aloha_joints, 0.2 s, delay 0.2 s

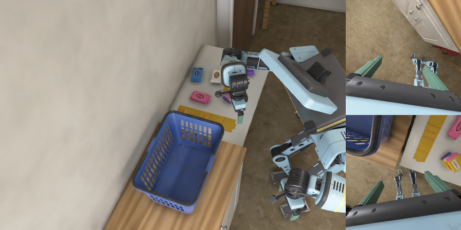R joints 125 18 -65 100 -76 115 -94, 429 -59 294, 0 0 -100, 0 -100 0, 110. L joints 30 116 14 120 121 -91 33, 353 404 269, 0 0 -100, 0 -100 0, 110. Torso joints 412. Base. Camera 730 811 1566, 0 -59 -81, -98 16 -12
[0.522, 2.016, 0.236, 2.100, 2.105, -1.589, 0.574, 1.00, 2.174, 0.320, -1.138, 1.738, -1.334, 2.011, -1.637, 1.00, 0.412, 0.000, 0.000, 0.000]

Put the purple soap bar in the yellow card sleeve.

[0.615, 1.891, 0.166, 2.160, 1.940, -1.522, 0.545, 1.00, 2.276, 0.445, -1.278, 1.841, -1.234, 1.887, -1.401, 0.77, 0.411, 0.000, 0.000, 0.000]
